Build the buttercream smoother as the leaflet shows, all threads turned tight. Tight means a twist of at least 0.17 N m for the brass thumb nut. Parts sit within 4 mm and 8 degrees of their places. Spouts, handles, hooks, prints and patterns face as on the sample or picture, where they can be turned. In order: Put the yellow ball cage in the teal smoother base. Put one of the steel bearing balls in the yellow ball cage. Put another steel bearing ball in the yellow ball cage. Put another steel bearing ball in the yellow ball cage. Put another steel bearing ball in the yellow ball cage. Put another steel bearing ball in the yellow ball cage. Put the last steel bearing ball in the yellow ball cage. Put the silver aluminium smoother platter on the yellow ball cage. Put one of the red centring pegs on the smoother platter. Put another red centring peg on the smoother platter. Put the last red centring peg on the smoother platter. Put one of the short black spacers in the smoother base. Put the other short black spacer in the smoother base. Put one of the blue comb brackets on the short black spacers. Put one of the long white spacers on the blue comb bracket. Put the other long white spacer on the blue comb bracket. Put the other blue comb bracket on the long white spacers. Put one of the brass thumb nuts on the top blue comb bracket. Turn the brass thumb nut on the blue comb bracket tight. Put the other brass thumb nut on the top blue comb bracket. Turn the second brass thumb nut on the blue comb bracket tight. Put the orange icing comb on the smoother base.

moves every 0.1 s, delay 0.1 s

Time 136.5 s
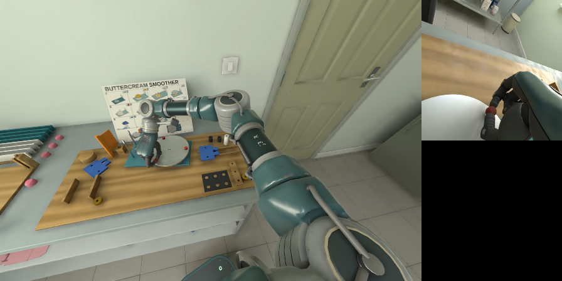C546 R442626338503600499470500405003t518533607i519558608m507545562r490543556l478541551e517559333 E471546

R501501497
R502501498
hold
R501500500
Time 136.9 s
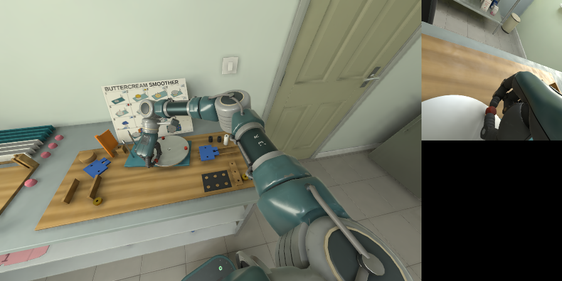C546 R442626338503600499470500405003t518533607i519558608m507545562r490543556l478541551e517559333 E471546

hold
R500501501
R498501500
hold
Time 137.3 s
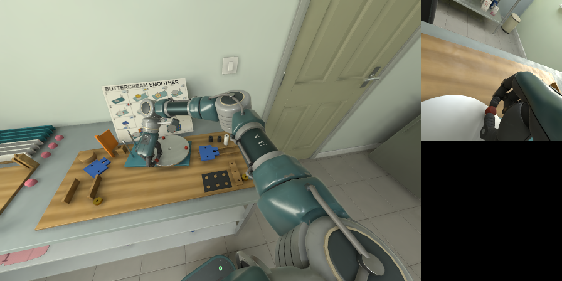C546 R442626338503600499470500405004t519533607i519558608m507545562r490543556l478541551e517559333 E471546

R498500498
R499501497
hold
R501500497
